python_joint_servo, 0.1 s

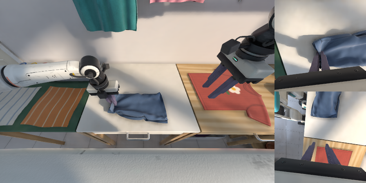R joints 112 70 -99 121 -78 96 -39, 371 -306 972, 0 0 -100, 100 0 0, 45. L joints 80 43 -92 116 -99 80 72, 393 135 819, 0 -10 -100, -1 -100 10, 8. Torso joints 325. Base. Head 0 54. Camera 142 0 1283, 58 0 -81, 0 -100 0
right.servo_j([1.961, 1.216, -1.733, 2.106, -1.353, 1.674, -0.679])
right.gripper.move(0.045)
left.servo_j([1.388, 0.759, -1.604, 2.017, -1.732, 1.392, 1.260])
left.gripper.move(0.008)
torso.move(0.325)
base.move(0.000, 0.000, 0.000)
head.move(0.000, 0.951)

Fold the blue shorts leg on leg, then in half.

right.servo_j([1.961, 1.216, -1.733, 2.105, -1.352, 1.675, -0.679])
left.servo_j([1.396, 0.749, -1.599, 2.018, -1.723, 1.405, 1.270])
left.gripper.move(0.004)
